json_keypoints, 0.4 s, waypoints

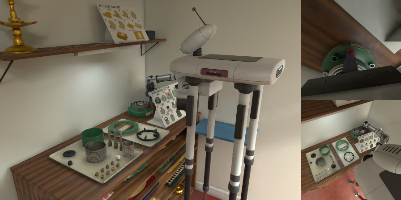R 736 -302 948, 0 0 -100, -74 67 0, 0. Base. Camera -400 1225 1613, 57 -76 -31, -80 -59 -2
{"arm": {"points": [735.6, -302.1, 1068.5, 743.0, -308.6, 948.5, 728.1, -295.3, 948.5]}, "base": [0.0, 0.0, 0.000]}

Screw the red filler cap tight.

{"arm": {"points": [736.4, -300.3, 1075.6, 744.8, -304.8, 955.6, 727.5, -294.9, 955.7]}, "base": [-0.1, 0.1, 0.000]}
